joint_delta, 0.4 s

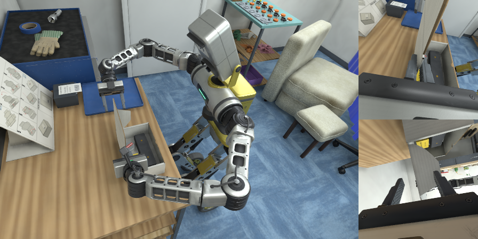R joints 88 51 -85 89 -37 59 -67, 492 -92 184, 0 89 -46, -100 -1 -1, 66. L joints 102 57 -107 87 -18 59 -86, 493 151 179, 3 -90 -42, -100 -2 -4, 8. Torso joints 296. Base. Camera 535 646 902, -31 -61 -73, -93 35 10

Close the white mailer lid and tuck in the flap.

R677520425605360515683500 L501579501630460388392499 B500500500
